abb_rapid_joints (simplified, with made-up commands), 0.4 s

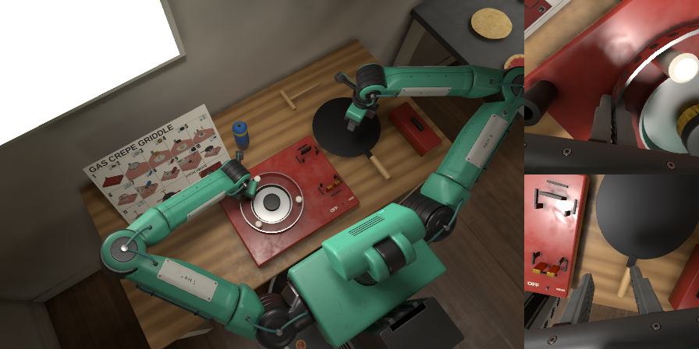R joints 135 60 -111 124 -62 94 -144, 428 -279 252, 0 -1 -100, 42 -91 1, 42. L joints 117 36 -119 123 -78 68 34, 463 130 78, 0 -1 -100, -70 -71 1, 3. Torso joints 599. Base. Camera 74 235 1280, 33 -16 -93, -52 -85 -4
T_ROB_R: MoveAbsJ [135.1,60.5,-111.0,123.9,-62.4,94.3,-144.3], v10, fine, tool0;
T_ROB_R: g_MoveTo 41.7;
T_ROB_L: MoveAbsJ [116.5,35.7,-118.9,122.6,-78.1,67.6,34.4], v10, fine, tool0;
T_ROB_L: g_MoveTo 2.7;
Set_torso [599.4];
Set_base [0.0,0.0,0.0];

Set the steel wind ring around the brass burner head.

T_ROB_L: MoveAbsJ [116.5,35.6,-119.0,122.6,-78.0,67.6,34.5], v10, fine, tool0;
T_ROB_L: g_MoveTo 21.7;
Set_base [-0.1,0.0,0.0];
